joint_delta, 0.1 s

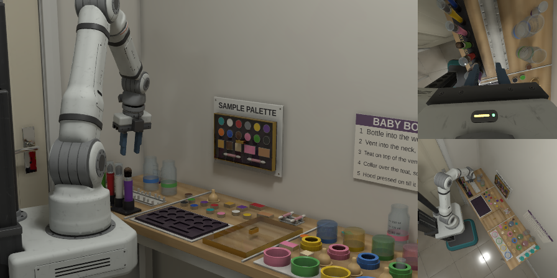R joints -49 19 115 13 40 -56, 352 390 173, -3 18 -98, 99 11 -2, 37. Torso joints 527. Base. Camera -371 -1378 613, 48 85 -21, 87 -50 0

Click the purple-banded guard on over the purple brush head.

R503583375455548661500 B500500500
